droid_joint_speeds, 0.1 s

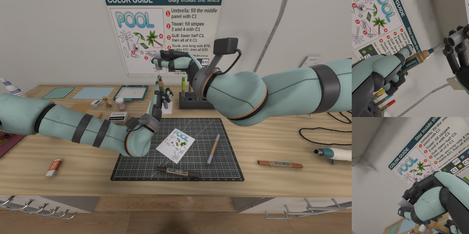R joints 136 65 -100 124 11 -51 -135, 569 42 338, 20 98 6, 98 -20 1, 6, tips 13 28 104, 20 46 105, 5 47 105. L joints 120 53 -114 117 -20 -91 -91, 590 -7 242, 18 -88 44, -96 -26 -13, 0, tips 54 -81 66, 19 -39 47, 4 -38 45. Torso joints 89. Base. Head 0 23. Camera 275 0 431, 72 0 -69, 0 -100 0

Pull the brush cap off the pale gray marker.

[0.12, -0.03, 0.00, 0.01, 0.35, -0.15, 0.04, 1.00, 0.000, 0.000, 0.000, 0.000, 0.000, 0.000, 0.000, 0.000, 0.000, -0.15, -0.07, 0.03, -0.09, -0.05, -0.05, 0.07, 1.00, 0.000, 0.000, 0.000, 0.000, 0.000, 0.000, 0.000, 0.000, 0.000, 0.000, 0.000, 0.000, 0.00, 0.00, 0.00]
